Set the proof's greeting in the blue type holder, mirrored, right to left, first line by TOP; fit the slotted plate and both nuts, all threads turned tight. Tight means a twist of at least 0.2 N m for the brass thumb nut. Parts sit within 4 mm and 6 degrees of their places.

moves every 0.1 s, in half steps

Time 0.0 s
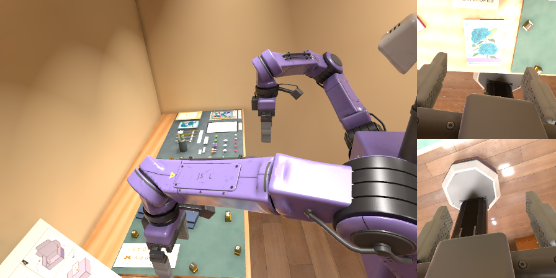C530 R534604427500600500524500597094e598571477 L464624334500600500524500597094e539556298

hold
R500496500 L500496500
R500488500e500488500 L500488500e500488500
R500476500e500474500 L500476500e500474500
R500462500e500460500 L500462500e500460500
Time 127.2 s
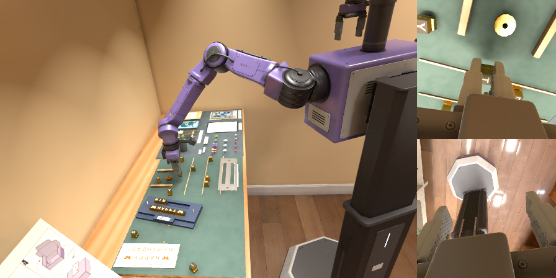C530 R644559535500600500597500526094e718526503 L445665467500600500497500600015e502550477

L497462469500440500500e507482502
L494484455500412500500
L492498445500394500500
L493502443500388500500
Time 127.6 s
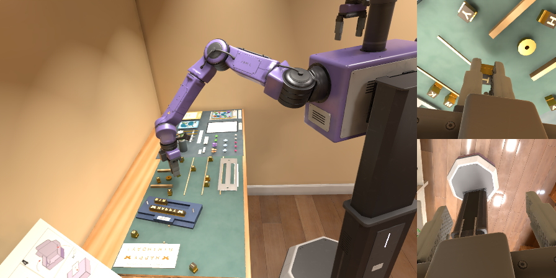C530 R644559535500600500597500526094e718526503 L444662459500600500444500583015e502548476

L493500443500384500500e488512490
L496498444500384500500e488514492
L495498442500384500500e488514490
L495500442500386500500e486512486
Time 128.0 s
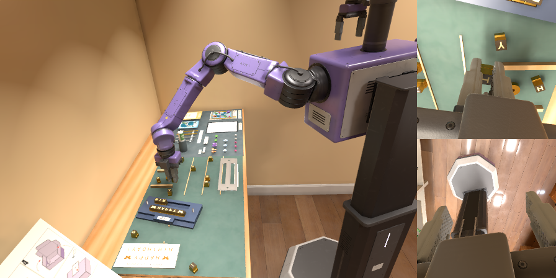C530 R644559535500600500597500526094e718526503 L443661450500600500405500530015e500550474

L493500443500386500500
L493500443500384500500
L493500443500384500500
L494500445500384500500e485514482
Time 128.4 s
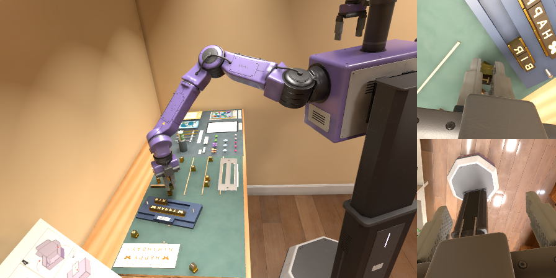C530 R644559535500600500597500526094e718526503 L441662438500600500414500449015e497552470

L494502445500386500500e485518482
L495508448497394499500
L495510459498418501500
L496510474500446500500
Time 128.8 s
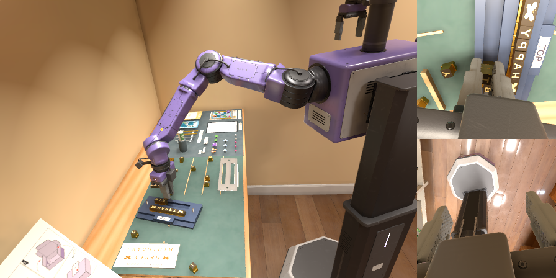C530 R644559535500600500597500526094e718526503 L440663429500600500460500408015e494555467

L499506487500472500500
hold
hold
hold
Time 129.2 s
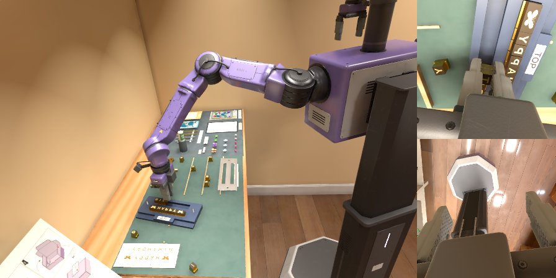C530 R644559535500600500597500526094e718526503 L440664428500600500468500405015e493556466

hold
L500508500
L500518500
L499524498
